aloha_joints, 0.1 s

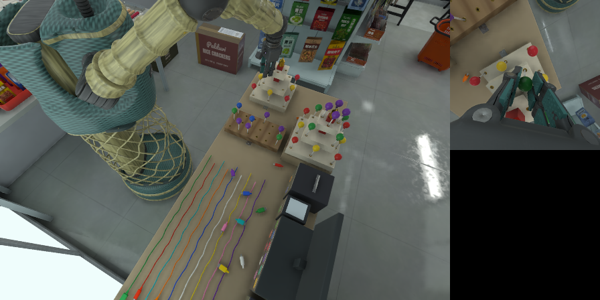R joints 134 12 38 98 -42 -52 36, 753 3 1001, 3 6 -100, -23 97 5, 23. Torso joints 602. Base. Camera 456 -845 1704, 6 51 -86, 100 -9 2
[2.331, 0.209, 0.667, 1.708, -0.731, -0.903, 0.622, 0.21, 0.602, 0.000, 0.000, 0.000]

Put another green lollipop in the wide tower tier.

[2.321, 0.215, 0.673, 1.711, -0.749, -0.902, 0.634, 0.18, 0.602, 0.000, 0.000, 0.000]
